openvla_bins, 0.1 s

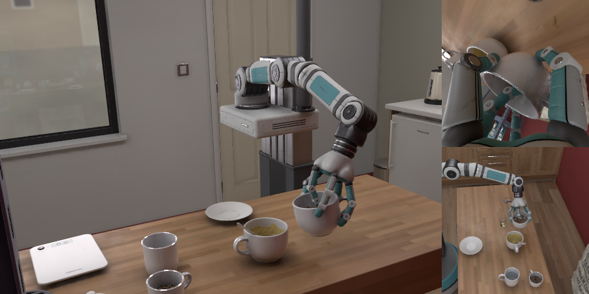R 241 154 1134, -42 91 1, 43 21 -88, 112, tips 0 -57 149, 62 -19 148, 39 56 148, -39 56 148, 10 3 128. Camera 1489, -5 -96 -26

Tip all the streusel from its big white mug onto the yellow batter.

124 125 125 126 139 119 157 128 128 128 128 128 128 128 128 128 128 128 128 128 128 128
